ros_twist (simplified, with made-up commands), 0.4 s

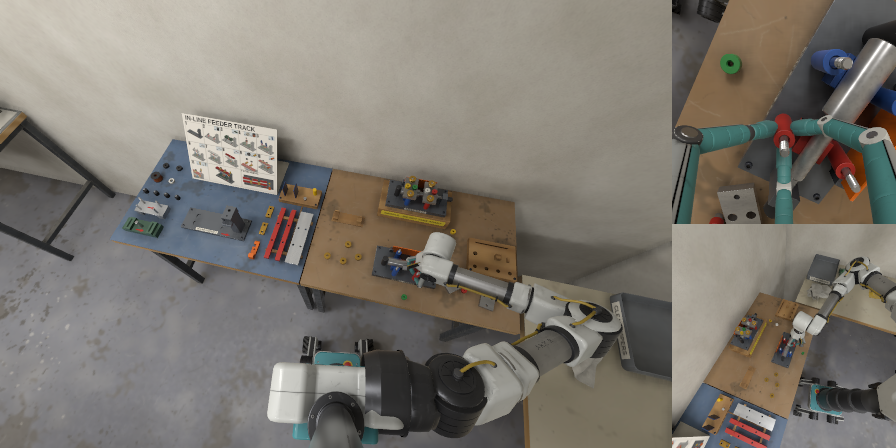R 401 -290 63, 3 0 -100, 98 -17 3, 14, tips 0 -13 199, 12 7 199, -11 7 199. Base. Camera 39 -7 1172, 45 3 -89, 5 -100 -1

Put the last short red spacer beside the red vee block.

twist: {linear: {x: 0.000, y: 0.000, z: -0.002}, angular: {x: 0.00, y: 0.00, z: 0.00}}
gripper: {position: 0.016}
thumb: {thumb_x: 0.000, thumb_y: -0.042, thumb_z: 0.014}
index: {index_x: 0.054, index_y: 0.034, index_z: 0.026}
middle: {middle_x: -0.054, middle_y: 0.030, middle_z: 0.024}
cmd_vel: {linear: {x: 0.000, y: 0.000}, angular: {z: 0.000}}
